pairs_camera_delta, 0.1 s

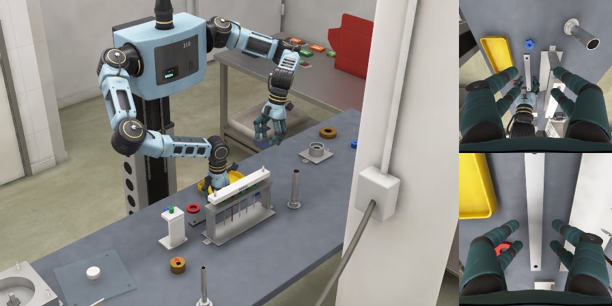R -40 171 2058, 0 85 53, 66 39 -64, 46, tips 19 -31 132, 19 31 132, -19 31 132, -19 -29 131. L 136 -52 2046, -20 91 36, 67 39 -63, 50, tips 19 33 131, 19 -33 131, -19 -33 131, -19 33 131. Base. Camera 1269, 0 -85 -52

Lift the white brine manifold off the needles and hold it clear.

R: position x=-9 y=-48 z=-41 rotation rx=+1.0 ry=+5.5 rz=-1.6 grip=-11 thumb thumb_x=+0 thumb_y=+6 thumb_z=-1 index index_x=+0 index_y=-6 index_z=-1 middle middle_x=+0 middle_y=-6 middle_z=-1 ring ring_x=+0 ring_y=+5 ring_z=-1 | L: position x=-20 y=+20 z=-35 rotation rx=+0.0 ry=+0.0 rz=-0.1 thumb thumb_x=+0 thumb_y=+0 thumb_z=+0 index index_x=+0 index_y=-1 index_z=+0 middle middle_x=+0 middle_y=-1 middle_z=+0 ring ring_x=+0 ring_y=+1 ring_z=+0 | base forward=+0 left=+0 turn_left=+0.0
